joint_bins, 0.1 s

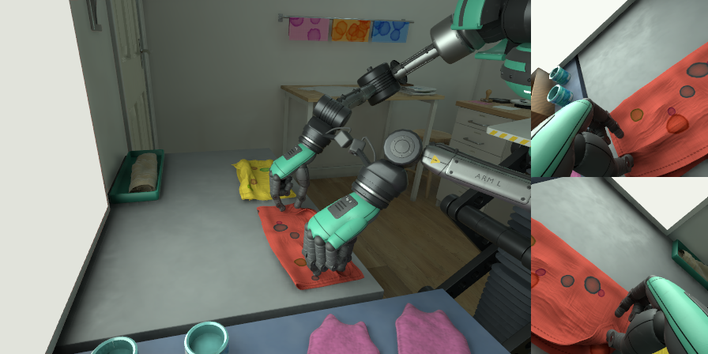R joints 43 44 -57 102 28 -68 53, 521 -169 748, -9 -1 -100, 100 -1 -9, 10, tips 15 29 124, 15 64 125, 6 44 74, -10 40 66, -21 39 59. L joints 35 18 -47 95 9 -78 47, 521 48 746, -9 0 -100, -100 0 9, 14, tips 15 -27 125, 15 -67 126, 7 -44 74, -10 -40 66, -21 -39 59. Torso joints 237. Base. Camera 731 447 1089, -22 -89 -39, -97 23 2

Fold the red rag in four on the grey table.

128 128 128 127 128 129 128 25 128 128 128 128 128 128 128 128 128 128 128 128 128 128 128 128 128 128 127 128 129 128 36 128 128 128 128 128 128 128 128 128 128 128 128 128 128 128 128 128 128 128
